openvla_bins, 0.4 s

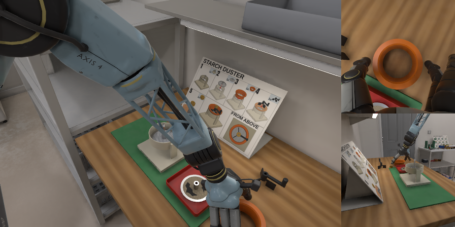R 209 312 641, 47 82 33, -46 55 -70, 147, tips 0 -87 176, 30 124 157, 0 84 178, -30 125 157. Camera 686, 0 -79 -61

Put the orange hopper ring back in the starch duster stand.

128 128 128 128 128 128 221 128 136 128 128 128 128 128 122 128 128 128 128
